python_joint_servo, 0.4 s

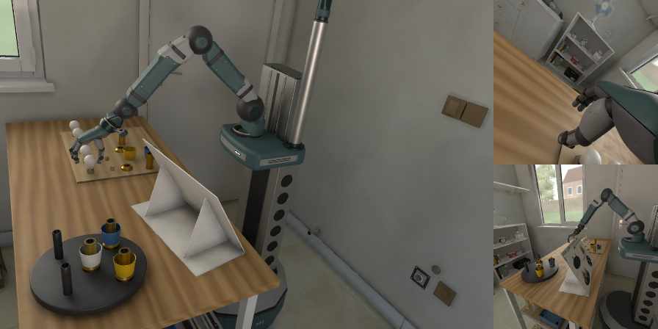R joints 10 38 105 -5 0, 670 -88 130, 10 -1 -100, 98 -17 10, 58, tips 15 10 125, 21 83 126, 4 83 125. Torso joints 614. Base. Camera 869 1206 796, -51 -74 -44, -85 50 14
arm.servo_j([0.168, 0.656, 1.829, -0.088, 0.007])
arm.gripper.move(0.058)
arm.move_thumb(0.015, 0.010, 0.125)
arm.move_index(0.021, 0.083, 0.126)
arm.move_middle(0.004, 0.083, 0.125)
torso.move(0.614)
base.move(0.000, 0.000, 0.000)

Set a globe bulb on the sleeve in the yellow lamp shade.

arm.servo_j([0.362, 0.700, 1.766, -0.108, -0.002])
arm.gripper.move(0.059)
